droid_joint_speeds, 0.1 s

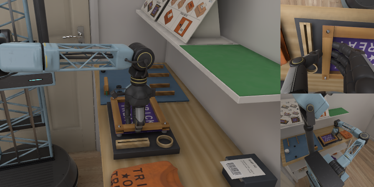R joints -1 79 86 93 -79 85 -77, 564 514 77, 0 0 -100, -99 16 0, 25, tips 0 -26 175, 30 22 178, 0 22 178, -30 22 178. Torso joints 467. Base. Camera 1329 225 621, -83 32 -45, 34 94 4

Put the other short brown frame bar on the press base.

[0.00, 0.06, 0.00, -0.08, 0.08, 0.02, -0.08, 0.94, 0.000, 0.000, 0.000, 0.000, 0.000, 0.000, 0.000, 0.000, 0.000, 0.000, 0.000, 0.000, 0.000, 0.000, 0.000, 0.00]
